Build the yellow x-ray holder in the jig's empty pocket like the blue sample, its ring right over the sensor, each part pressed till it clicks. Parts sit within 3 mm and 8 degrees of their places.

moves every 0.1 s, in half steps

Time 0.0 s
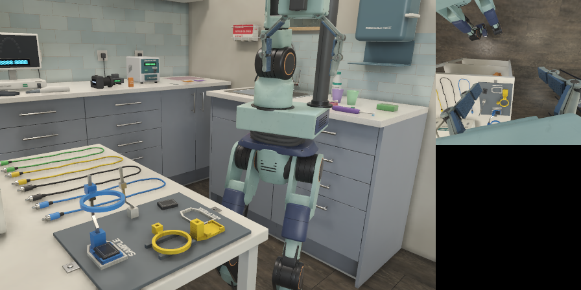C516 R548514448500600501588500452138e546423533

R500500500500500500460
R491510493500502500460
R477524481500504500460
R462540466500506500460
R448554452500508500460
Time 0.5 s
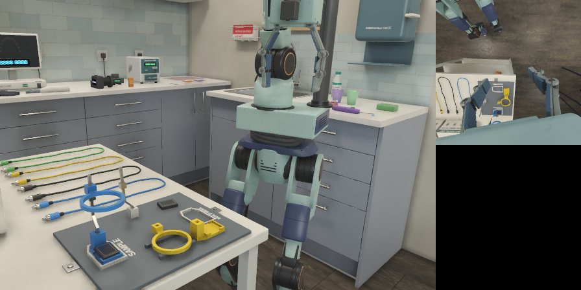C516 R542520443500600501586500449093e542425528

R439564447500510500460
R437566446498510501460
R439564447498512501471
R439564447498512501500
R439566445498512501500
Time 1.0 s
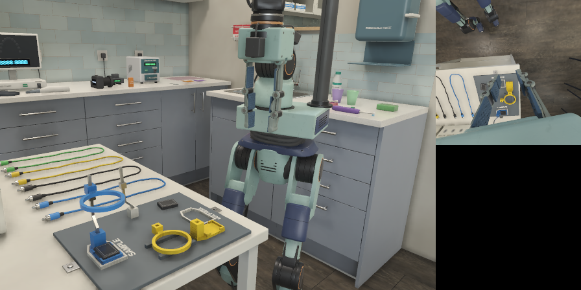C516 R525539428501600502580501440043e528433510

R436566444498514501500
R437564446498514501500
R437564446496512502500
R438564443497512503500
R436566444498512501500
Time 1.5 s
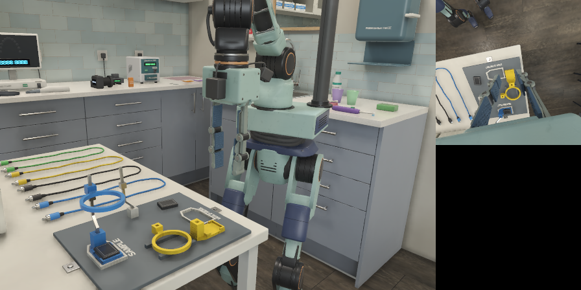C516 R508557413500600502572501431043e518448493

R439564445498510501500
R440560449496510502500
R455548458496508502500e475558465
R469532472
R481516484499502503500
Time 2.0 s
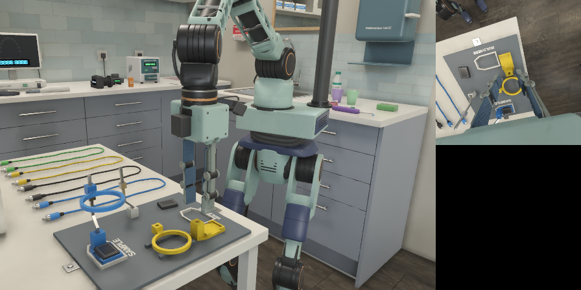C516 R495570402500600501567500426043e510465482

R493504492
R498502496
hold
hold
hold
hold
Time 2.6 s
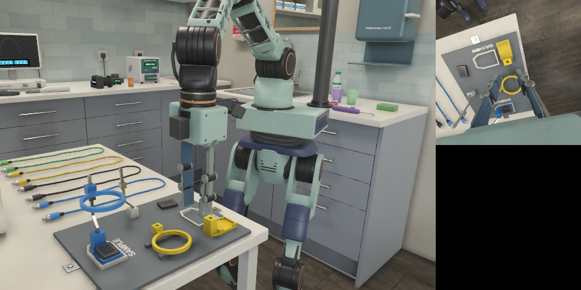C516 R495571402500600501567501426043e510466481

R517504510497500499500
R532512521497498499500
R533530523
R523546514
R512544508
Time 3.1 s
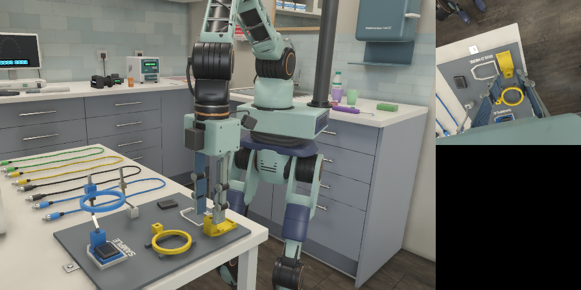C516 R501578406500600500568500426043e512463482

R503528503
R502512499
hold
hold
hold
R500500500500500500460
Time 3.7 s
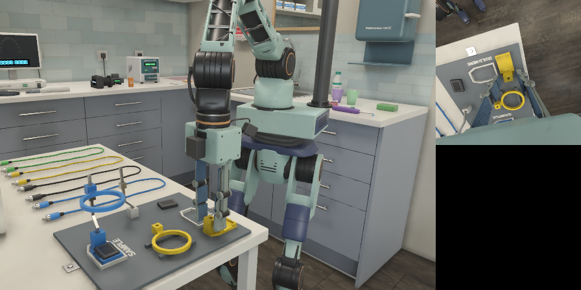C516 R502581406500600500568500426043e512465481

R500500500500500500460
R500500500500500500460
R500500500500500500466
hold
hold
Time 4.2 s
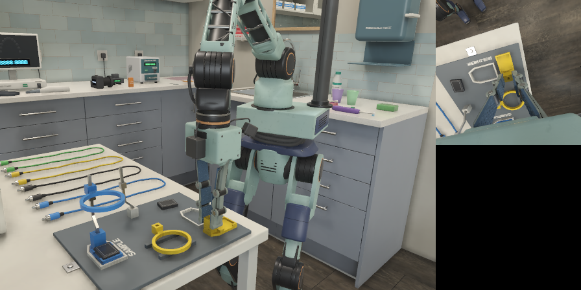C516 R502581406500600500568500426021e512465481

R498492501500504500500
R499478503500514500500
R495468509500530500500
R490468517500548500500
R485476526500564500500
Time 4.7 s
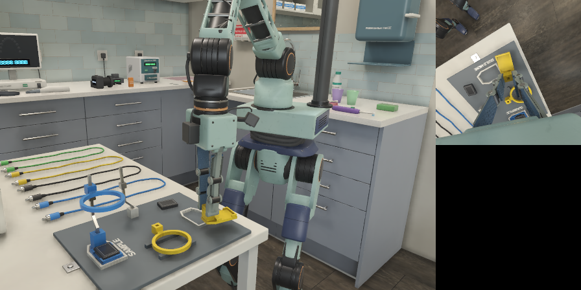C516 R500574409500600500544500410021e514460483

R482484529500572500500
R479494532502574499500e506480515
R478500535502578499500
R478506535500578500500
R479510534500576500500
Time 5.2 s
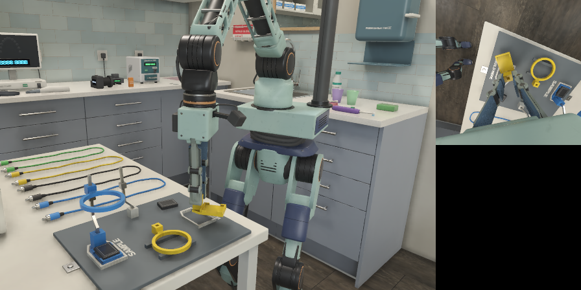C516 R494574418500600500473500404021e517454487

R479512532500574500500
R479514532500572500500
R484512528500558500500
R489508522500538500500
R492506512500520500500
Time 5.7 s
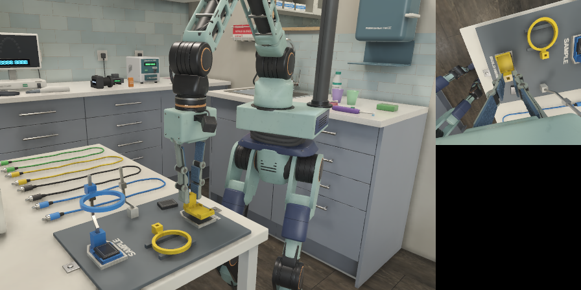C516 R490577425500600501428500430021e519452488

R496504506500508500500
hold
hold
R500500500500500500500
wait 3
R500504500500502500500
R500510500499502498500
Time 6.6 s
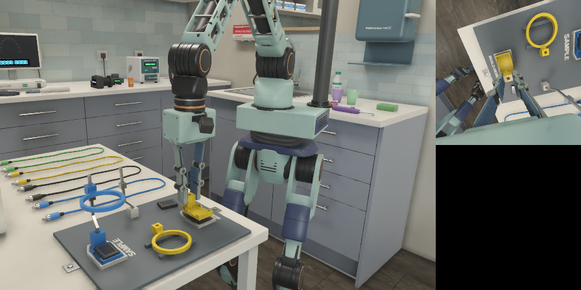C516 R489578426500600501426500433021e519452488

R500514500
R500512500
R500512500
R500512500
R500508500
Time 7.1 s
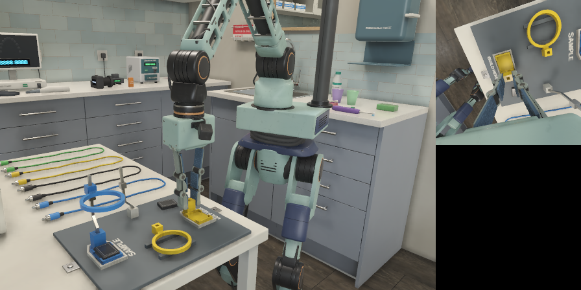C516 R489581426501600500426501433021e518454487

hold
hold
R500500500
hold
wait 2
R500502500500500500524
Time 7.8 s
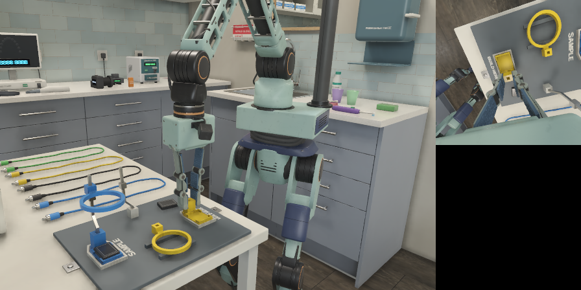C516 R489581426501600500426501433021e518454487

hold
hold
hold
hold
hold
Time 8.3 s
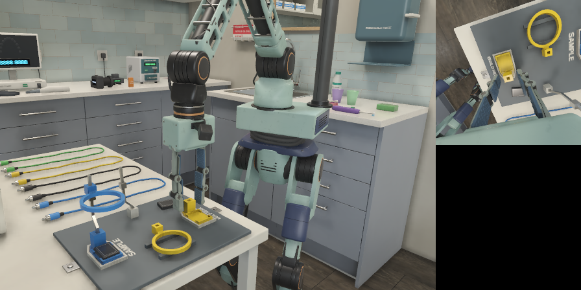C516 R489581426501600500426501433045e518454487

R500492500500496500500
R498478501500488500500
R495466504500474500500
R489460509500450500500
R479464517502430499500
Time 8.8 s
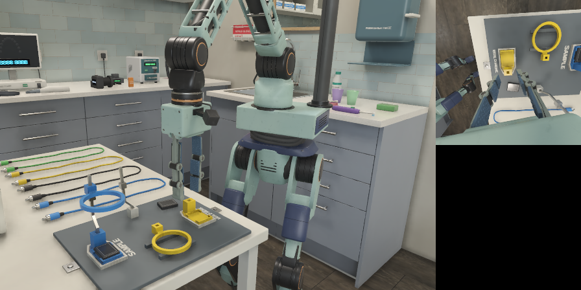C516 R488573427501600500448501414045e517451491

R472474522502418499500
R468484526500416500500
R466496527500418500500
R468506526500422500500
R472520520500426500500e460512519
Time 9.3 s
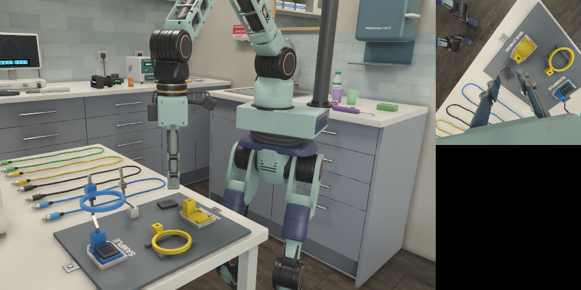C516 R479571434501600501523500403045e509449498

R477526514501438502500e463516511
R485526506501456502500
R494518500500474500500
R499510498500488500500
R497504499500496500500
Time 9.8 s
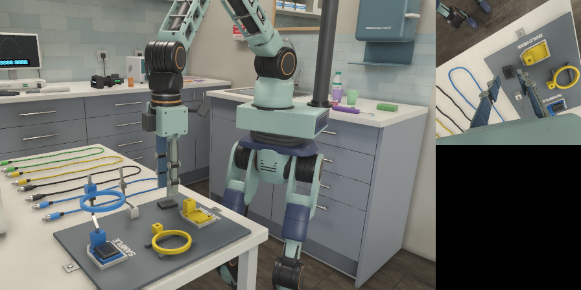C516 R476576435500600501551500414045e503452500

hold
hold
hold
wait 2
R500520500500498500500
R499536498
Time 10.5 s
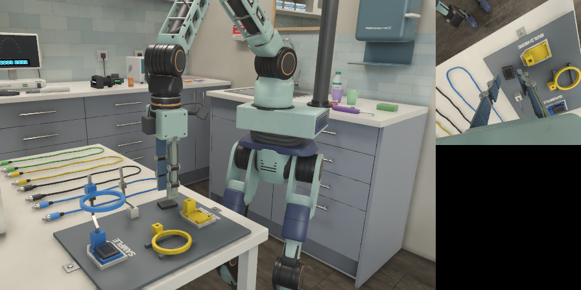C516 R476579435500600501552500415045e502453499

R499538498
R500526500
R503514501
hold
hold
hold
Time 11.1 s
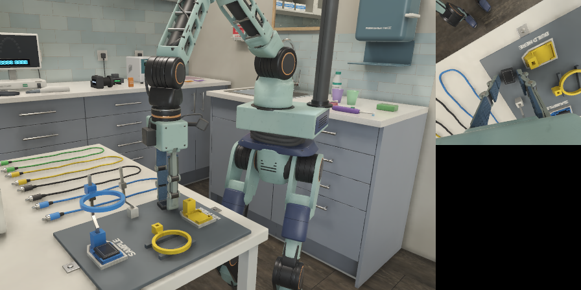C516 R476584435500600501552500415045e501456497

R500500500500500500460
R500500500500500500460
R500500500500500500460
R500500500500500500464
hold
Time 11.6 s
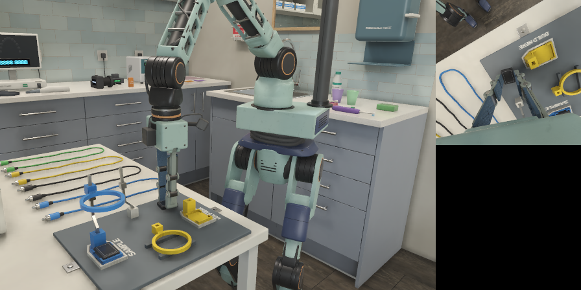C516 R476584435500600501552500415030e501456497

hold
R501490497500506500500
R502470495502516499500
R511452485506536498500
R521446472509560496500
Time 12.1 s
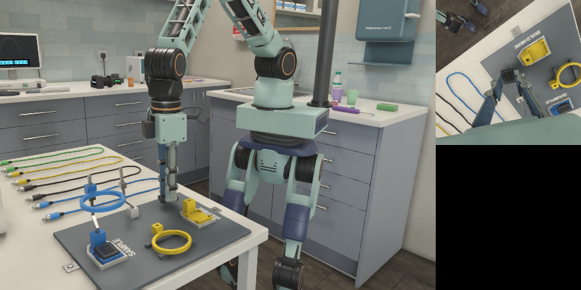C516 R477578434501600502539502408030e503454497

R531452459511576495500
R541466453512582493500
R545482451511584491500
R549496452509584490500
R547512461505578491500e507522475
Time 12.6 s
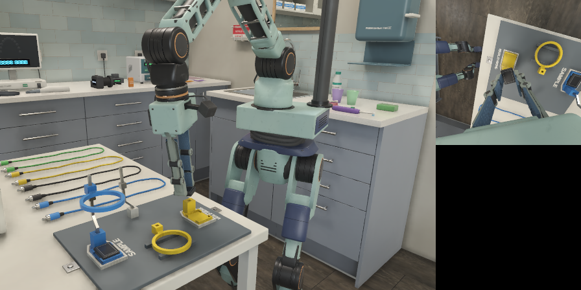C516 R488570421513599509465513407030e511459486

R542528472503570492500
R528536489501552493500
R512534504500534494500
R503522507498518496500
R500510504499508498500
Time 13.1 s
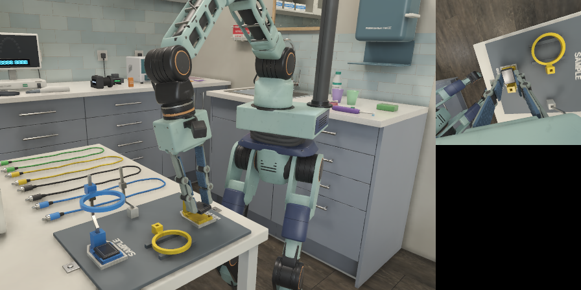C516 R495578419521598503430518431030e511462484

R501504502
hold
hold
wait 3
R499508503
R500514504503502501500
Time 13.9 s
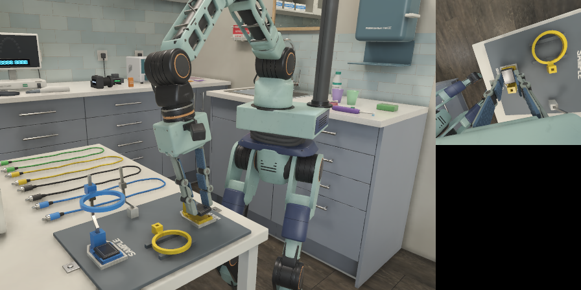C516 R495580419521598504429518432030e510462484

R497514503
R496508502
R492504501
R491502499499500503500
R496502500498500512500
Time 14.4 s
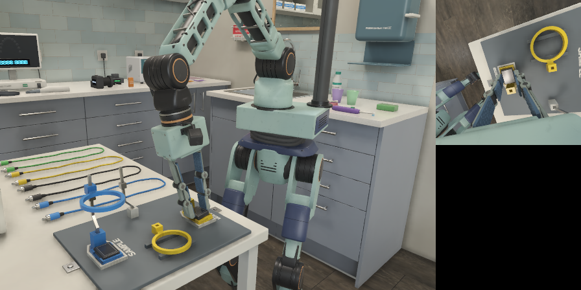C516 R494581419520598504428517433030e510463483

R503504501496500523500
R505506502496500528500
R507506501495500526500
R504506500498500516500
R504506500
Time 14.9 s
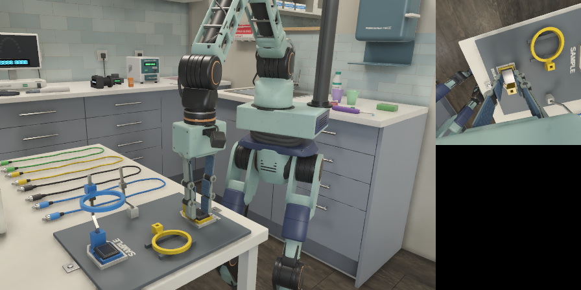C516 R495583420500600501427500432030e521457483

R502510499
R502516499
R500520500
R500526500
hold
